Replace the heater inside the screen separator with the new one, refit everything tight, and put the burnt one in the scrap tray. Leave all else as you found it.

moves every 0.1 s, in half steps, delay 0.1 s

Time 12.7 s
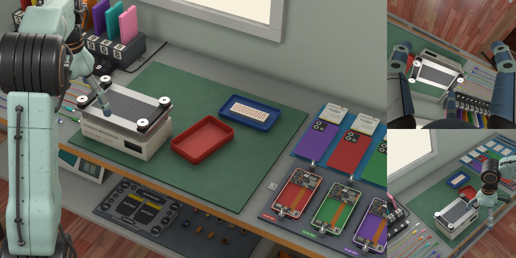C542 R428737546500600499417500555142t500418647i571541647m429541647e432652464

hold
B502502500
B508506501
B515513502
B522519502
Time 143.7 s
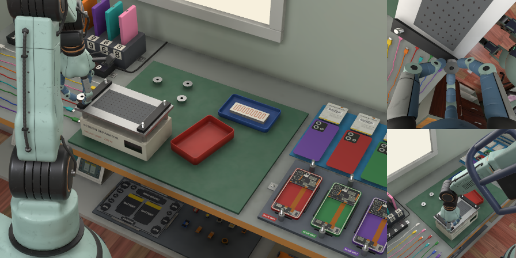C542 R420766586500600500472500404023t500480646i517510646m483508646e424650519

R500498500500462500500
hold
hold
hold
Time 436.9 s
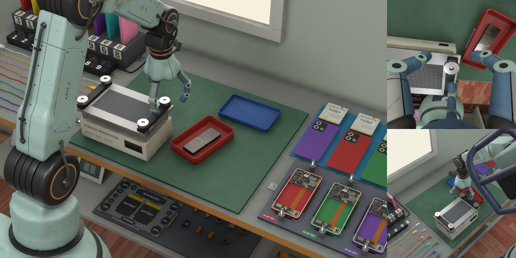C542 R475767584500600500559500419080t500452647i542523647m458525647e438654524

R498448496
R496432493
R492418486
R489412481
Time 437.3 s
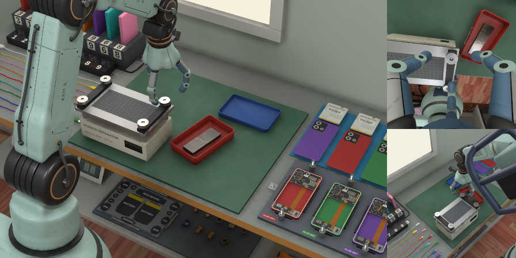C542 R474755583500600501559500419080t500452646i541524647m458524647e433650516

R488416479
R488422482
R490440485
R494460489
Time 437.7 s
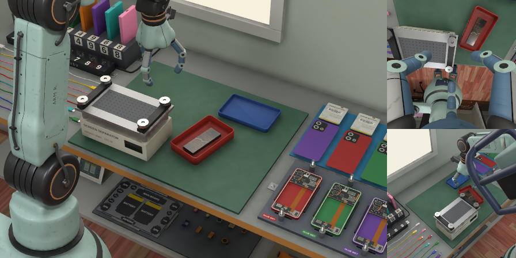C542 R472736578500600501559501419080t500452646i541524647m458524647e428647508

R498480496
hold
hold
hold
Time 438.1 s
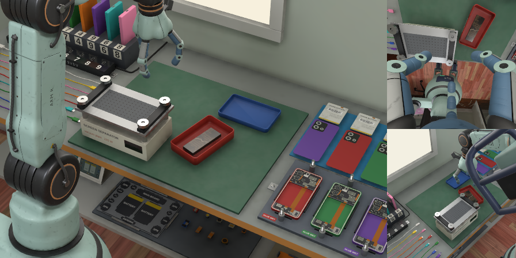C542 R471733577500600501559500419080t500452646i541524647m458524647e427647507

hold
hold
hold
hold
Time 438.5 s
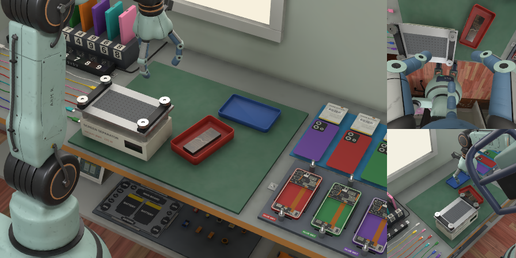C542 R471733577500600500559500419080t500452646i541524647m458524647e427647507

hold
hold
hold
hold
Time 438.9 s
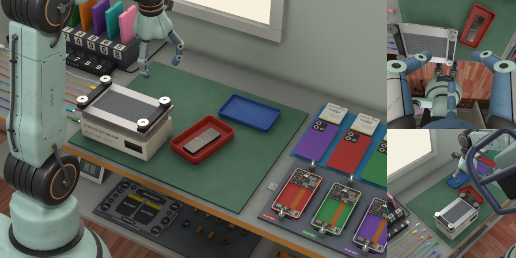C542 R471733577500600500559500419080t500452646i541524647m458524647e427647507

done
